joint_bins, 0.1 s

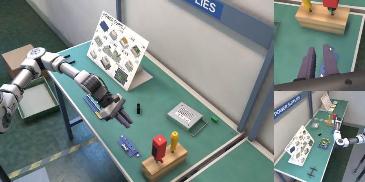R joints -52 91 80 126 100 54 -23, 711 -207 174, 41 -60 -68, -83 -56 -1, 15. Torso joints 620. Base. Camera 374 -879 1094, 35 62 -70, 87 -49 0

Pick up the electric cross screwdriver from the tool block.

143 137 125 114 113 139 136 127 128 128 128 128
